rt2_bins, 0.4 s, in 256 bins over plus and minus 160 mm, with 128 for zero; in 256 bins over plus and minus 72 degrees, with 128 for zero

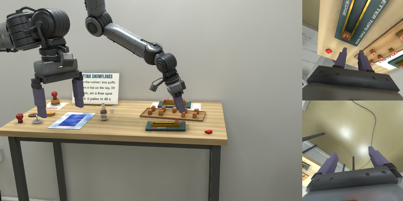R 459 -66 267, 1 1 -100, 16 -99 -1, 94. L 227 533 82, 14 26 -96, -90 44 -1, 36. Base. Camera 1224 -326 507, -78 55 -28, 58 81 -3

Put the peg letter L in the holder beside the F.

0 128 128 128 128 128 128 0 104 192 124 129 131 193 158 128 128 128
